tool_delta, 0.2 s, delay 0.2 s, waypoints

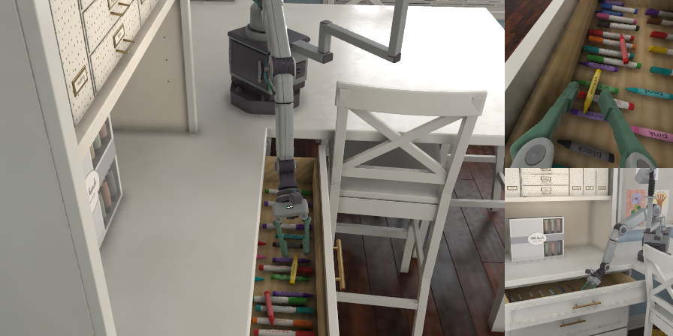R 109 950 1034, 11 65 -75, -98 19 2, 34. Camera 1727, 0 56 83, 100 0 0

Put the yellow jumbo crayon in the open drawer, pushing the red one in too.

R529493474
